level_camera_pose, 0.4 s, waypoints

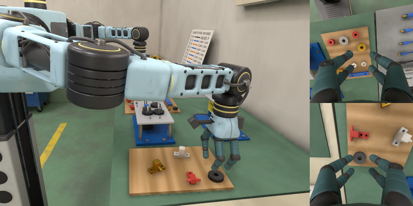R 175 327 473, -1 100 1, -18 -1 98, 36, tips 18 -26 131, 19 26 131, -19 26 131, -19 -25 131. L -71 254 1073, 0 100 0, 1 0 100, 36, tips 19 26 131, 19 -26 131, -19 -26 131, -19 26 131. Base. Camera 392, 1 34 94, 100 -3 0
R544582368499600501482499598036t500500500i500500500m500500500r500500500 L482564518500600500501500600036t500500500i500500500m500500500r500500500 B500500500

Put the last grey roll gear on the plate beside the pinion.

R545591367501600500481500598036m500499500 Lt500499500
